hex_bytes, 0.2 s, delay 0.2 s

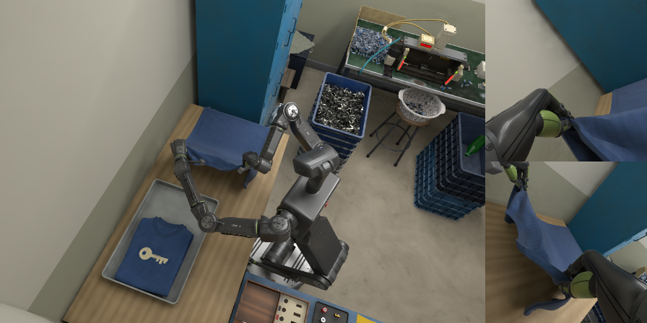R 153 1477 909, -3 100 8, -37 -9 92, 0, tips 15 41 125, 22 53 126, 3 47 125, -12 47 121, -28 49 109. L -194 1475 1017, -13 79 60, 17 62 -77, 0, tips 12 -43 124, 22 -49 125, 3 -52 126, -12 -47 122, -28 -48 109. Base. Camera 2490, 8 84 53, 100 -9 0

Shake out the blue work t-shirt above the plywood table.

7F18017FE800800800FFF80080080080080080080080080080080080080080080080F8037F6800800800FFF800800800800800800800800800800800800800800800800800800
